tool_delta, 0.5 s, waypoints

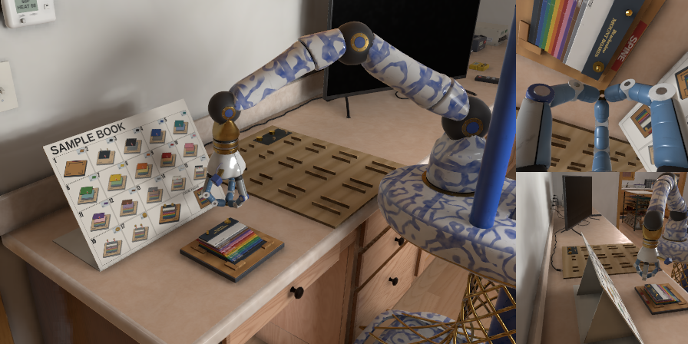R -71 652 1115, 0 100 1, -75 0 66, 9, tips 0 -12 132, 11 6 132, -10 6 132. Base. Camera 1492, 0 45 89, 100 -1 0

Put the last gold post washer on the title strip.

R584483515500501496491t500502499i496498497m503498498 B500500500
